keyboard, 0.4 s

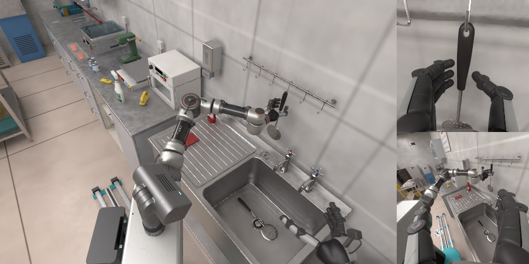R 307 644 320, -23 18 96, 97 12 22, 126, tips 0 -75 145, 23 74 147, 0 74 147, -23 74 147. L 449 820 1046, 73 -1 68, 68 -1 -73, 34, tips 0 27 145, 23 -25 147, 0 -25 147, -23 -25 147. Base. Camera 1548, 0 70 72, 100 1 0

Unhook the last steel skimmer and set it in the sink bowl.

L> x17 thumb 0 -6 0 index 0 7 0 middle 0 7 0 ring 0 6 0
